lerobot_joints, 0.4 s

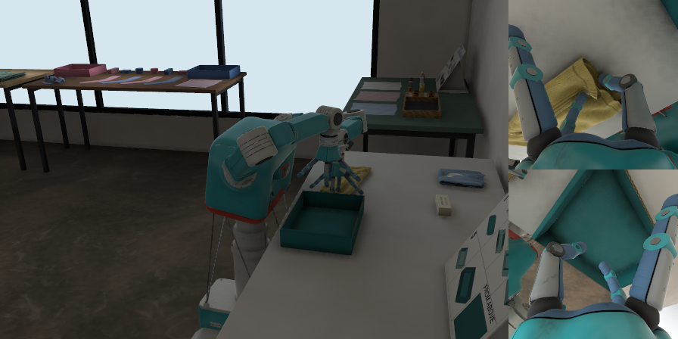R joints 134 81 -93 118 -55 93 -32, 381 -254 143, 0 -1 -100, 6 -100 1, 32, tips 0 -23 123, 97 0 108, 0 23 123, -96 0 109. L joints 109 21 -69 97 -81 94 4, 367 -51 15, 0 1 -100, -9 -100 -1, 29, tips 0 20 123, 96 0 108, 0 -22 122, -95 0 110. Torso joints 221. Base. Camera 699 -1791 781, -33 88 -35, 94 34 -4
{"right_j1.pos": 133.7, "right_j2.pos": 81.1, "right_j3.pos": -92.6, "right_j4.pos": 117.7, "right_j5.pos": -54.7, "right_j6.pos": 92.9, "right_j7.pos": -31.6, "right_grip.pos": 25, "right_thumb_x.pos": 0.0, "right_thumb_y.pos": -22.8, "right_thumb_z.pos": 123.0, "right_index_x.pos": 96.5, "right_index_y.pos": 0.0, "right_index_z.pos": 108.3, "right_middle_x.pos": 0.0, "right_middle_y.pos": 22.5, "right_middle_z.pos": 123.0, "right_ring_x.pos": -95.9, "right_ring_y.pos": 0.0, "right_ring_z.pos": 108.8, "left_j1.pos": 108.8, "left_j2.pos": 20.7, "left_j3.pos": -69.2, "left_j4.pos": 96.8, "left_j5.pos": -80.5, "left_j6.pos": 93.7, "left_j7.pos": 4.2, "left_grip.pos": 23, "left_thumb_x.pos": 0.0, "left_thumb_y.pos": 20.0, "left_thumb_z.pos": 123.4, "left_index_x.pos": 96.4, "left_index_y.pos": 0.0, "left_index_z.pos": 108.5, "left_middle_x.pos": 0.0, "left_middle_y.pos": -22.0, "left_middle_z.pos": 122.0, "left_ring_x.pos": -94.7, "left_ring_y.pos": 0.0, "left_ring_z.pos": 110.0, "t1.pos": 220.6, "forward.pos": 0.0, "left.pos": 0.0, "turn_left.pos": 0.0}

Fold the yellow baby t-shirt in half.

{"right_j1.pos": 133.7, "right_j2.pos": 81.1, "right_j3.pos": -92.6, "right_j4.pos": 117.6, "right_j5.pos": -54.7, "right_j6.pos": 93.0, "right_j7.pos": -31.7, "right_grip.pos": 25, "right_thumb_x.pos": 0.0, "right_thumb_y.pos": -22.9, "right_thumb_z.pos": 123.0, "right_index_x.pos": 96.5, "right_index_y.pos": 0.0, "right_index_z.pos": 108.5, "right_middle_x.pos": 0.0, "right_middle_y.pos": 22.5, "right_middle_z.pos": 122.8, "right_ring_x.pos": -96.2, "right_ring_y.pos": 0.0, "right_ring_z.pos": 108.5, "left_j1.pos": 108.0, "left_j2.pos": 21.7, "left_j3.pos": -69.3, "left_j4.pos": 97.9, "left_j5.pos": -80.7, "left_j6.pos": 93.3, "left_j7.pos": 4.2, "left_grip.pos": 13, "left_thumb_x.pos": 0.0, "left_thumb_y.pos": 10.8, "left_thumb_z.pos": 122.5, "left_index_x.pos": 96.5, "left_index_y.pos": 0.0, "left_index_z.pos": 108.4, "left_middle_x.pos": 0.0, "left_middle_y.pos": -17.8, "left_middle_z.pos": 122.8, "left_ring_x.pos": -96.5, "left_ring_y.pos": 0.0, "left_ring_z.pos": 108.4, "t1.pos": 220.5, "forward.pos": 0.0, "left.pos": 0.0, "turn_left.pos": 0.0}
